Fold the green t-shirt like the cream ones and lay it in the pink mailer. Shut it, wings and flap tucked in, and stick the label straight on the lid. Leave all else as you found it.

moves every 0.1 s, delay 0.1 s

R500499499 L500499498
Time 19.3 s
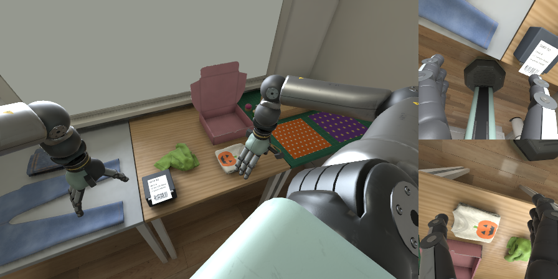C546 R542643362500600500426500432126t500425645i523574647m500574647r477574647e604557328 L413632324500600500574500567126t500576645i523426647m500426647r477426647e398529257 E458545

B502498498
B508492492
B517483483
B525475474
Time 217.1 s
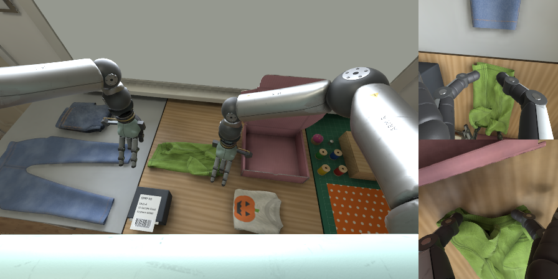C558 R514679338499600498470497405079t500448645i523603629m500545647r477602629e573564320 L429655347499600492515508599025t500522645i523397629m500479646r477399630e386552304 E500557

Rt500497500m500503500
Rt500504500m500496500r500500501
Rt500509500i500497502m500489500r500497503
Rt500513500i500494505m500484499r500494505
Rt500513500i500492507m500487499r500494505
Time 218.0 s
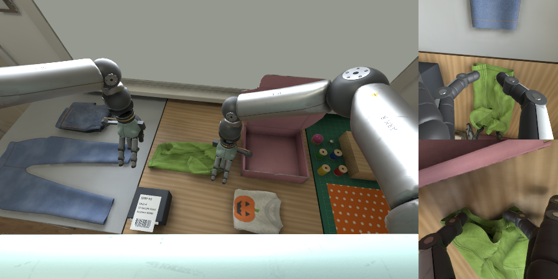C558 R514679338499600498470498405056t500458645i523592638m500532646r477595636e573564320 L429655347499600492515508599025t500522645i523397629m500479646r477399630e386552304 E500557

Ri500504497m500500501r500501499
Ri500505496r500502498
R501500498i500502498r500503498
R501493497i500503498r500504497e498495502
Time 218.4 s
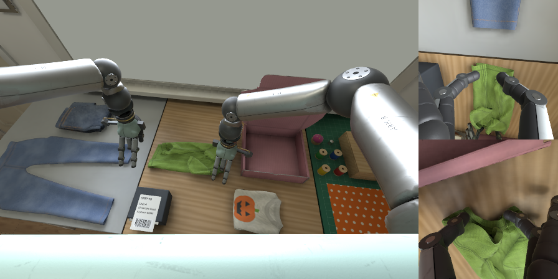C558 R514679338499600498470498405053t500461645i523595636m500532646r477592637e573564320 L429655347499600492515508599025t500522645i523397629m500479646r477399630e386552304 E500557

R501486498r500504497e501489502
R500481499t500502500i500502498r500504497
R500482499t500503500i500502498m500497500r500503497
R501487499500502500500t500508499i500500499m500489498r500501500
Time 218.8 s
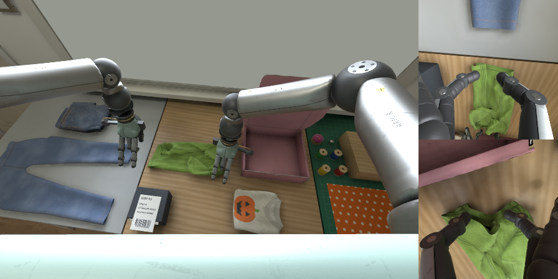C558 R515674338499600497470497405051t500463645i523598634m500532647r477597634e574560320 L429655347499600492515508599025t500522645i523397629m500479646r477399630e386551304 E500557

R502491500499505500500t500502500i500505496m500497500r500505496
R501493500499506501500t500504500m500497500
R501493501499506501500t500504501m500497501
R502493500499506501500
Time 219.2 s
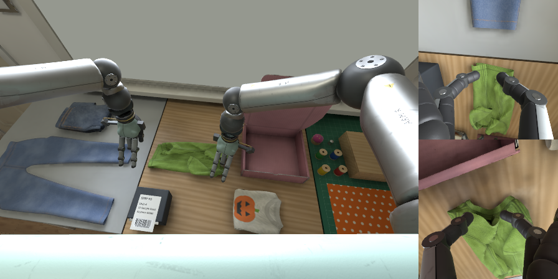C558 R515670338498600496464496407041t500467645i523602630m500526646r477602630e576558320 L428655347499600492515508599025t500522645i523397629m500479646r477399630e386551304 E500557

R502492500499507500500t500505500m500496500
R502492500499508500500t500505500m500498500
R501491501499508501500t500502499m500497499
R502491501499509501500t500508498i500498502m500488497r500498502
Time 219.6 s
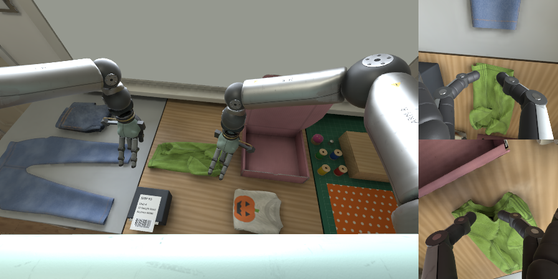C558 R515667339497600495455494411032t500472645i523603629m500522647r477603629e577557320 L428655347499600492515508599025t500522645i523397629m500479646r477399630e386551304 E500557

R502491500499509501500t500502500i500499500m500500501r500500499
R502491500499508501500t500502500m500499500
R502491500499508501500t500500501i500502498m500506501
R501491500499508500500i500502498r500502498
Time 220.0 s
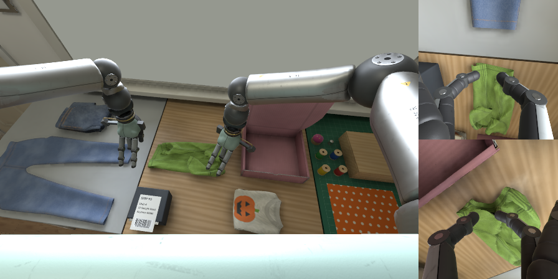C558 R516663339495600494444492418024t500476644i523599632m500518646r477600631e580556320 L428655347499600492515508599025t500522645i523397629m500479646r477399630e386551304 E500557

R501492500499508500500r500502498
R502493500499507501500
R502493500500506501500
R502493500500506501500i500503498r500502498
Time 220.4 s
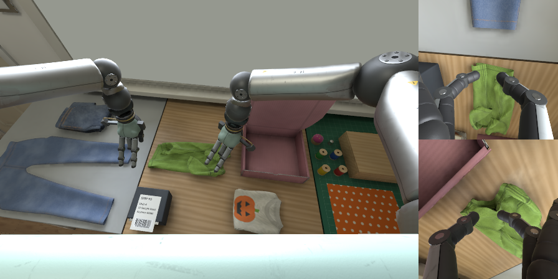C558 R516660340494600493434491425028t500476645i523598633m500522646r477598633e582556319 L429655347499600492515508599025t500522645i523397629m500479646r477399630e386551304 E500557

R501494500499505500500r500505496
R501497500499503500500i500504496
Rr500506494
Rr500503497
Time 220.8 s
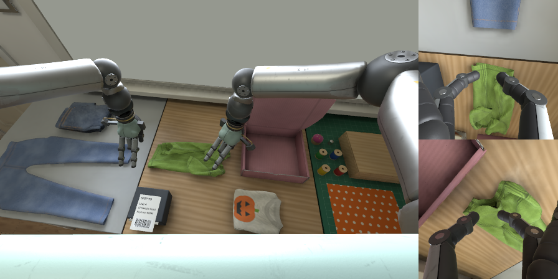C558 R516658340493599493429490430028t500476645i523600631m500522646r477599632e583555319 L428655347499600492515508599025t500522645i523397629m500479646r477399630e386551304 E500557

Rr500503497
R500499498
R496499498501497500500
R492500499501494500500
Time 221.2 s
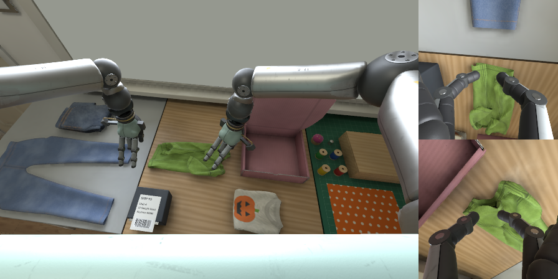C558 R516658340493599493430490430028t500476645i523602629m500522646r477600631e583555319 L428655347499600492515508599025t500522645i523397629m500479646r477399630e386551304 E500557

R490502499501493499500
R490503499501492499500
R490505499501491499500
R491507499501490499500
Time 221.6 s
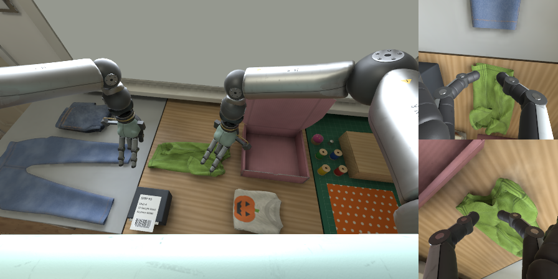C558 R512659340495600493438492422028t500476645i523602629m500522646r477600631e579555320 L429655347499600492515508599025t500522645i523397629m500479646r477399630e386551304 E500557

R492509498502490500500
R493511499502490500500e485502503
R495512499501489499500
R497512499501490499500
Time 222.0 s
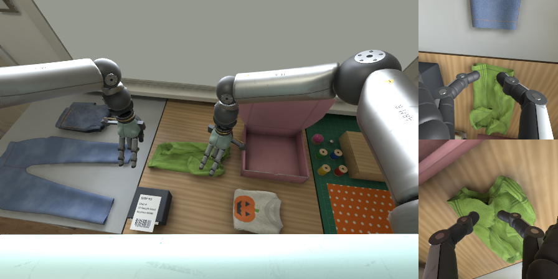C558 R508664340497600495451494413028t500476645i523602629m500522646r477600631e573556321 L428655347499600492515508599025t500522645i523397629m500479646r477399630e386551304 E500557

R499514499501494500500
R501516499501497500500
R501517499
R501517499
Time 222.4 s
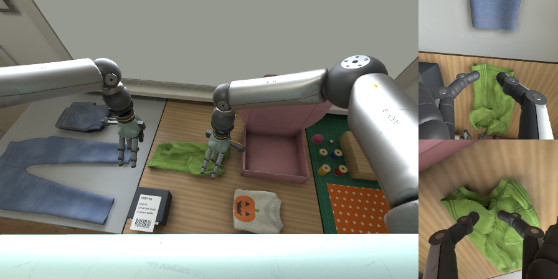C558 R507670340498600495458495409028t500476645i523602629m500522646r477600631e569559321 L429655347499600492515508599025t500522645i523397629m500479646r477399630e386551304 E500557

R501510499
R501503499
hold
Rt500502500m500499500r500502498
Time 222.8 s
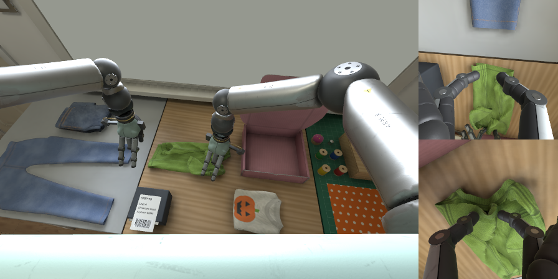C558 R507674340498600495458495409028t500476645i523602629m500522646r477600631e568562321 L429655347499600492515508599025t500522645i523397629m500479646r477399630e386551304 E500557

Rt500503499m500497499
Rt500508498i500497503m500489497r500500499
Rt500512496i500494505m500482494r500497502
Rt500514495i500494505m500481493r500495504
Rt500512496i500494505m500484494r500495504
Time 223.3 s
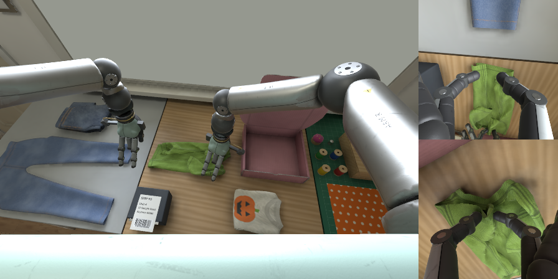C558 R507674340498600495458495409012t500483643i523600631m500512644r477597634e568562321 L429655347499600492515508599025t500522645i523397629m500479646r477399630e386551304 E500557

Ri500494505m500491497r500497502
Rt500507498i500493505r500498502
Rt500509497i500493504m500489496r500498501
Rt500512496i500493504m500486494r500498501
